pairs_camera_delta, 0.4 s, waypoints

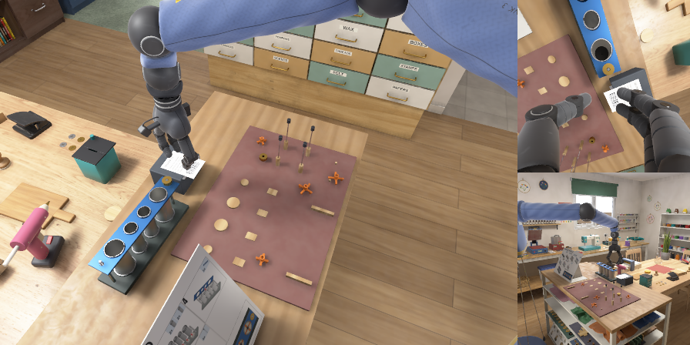R -212 -45 944, -4 63 78, -66 -60 45, 43, tips 0 -33 177, 15 32 179, -15 33 179. Base. Camera 909, 2 -63 -77

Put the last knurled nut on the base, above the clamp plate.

position x=+64 y=-33 z=+36 rotation rx=+0.8 ry=-22.5 rz=-28.8 thumb thumb_x=+0 thumb_y=+0 thumb_z=+0 index index_x=+0 index_y=+0 index_z=+0 middle middle_x=+0 middle_y=-1 middle_z=+0 | base forward=+0 left=+0 turn_left=+0.0
